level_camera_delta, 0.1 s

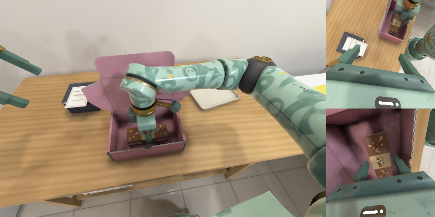R -51 411 237, -1 100 -1, 17 0 -99, 68. L -321 217 250, 55 82 18, 30 1 -95, 110. Base. Camera 464, 0 78 63, 100 0 0

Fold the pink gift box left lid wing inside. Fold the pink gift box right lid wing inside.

R502463500 L500500500 B500500500
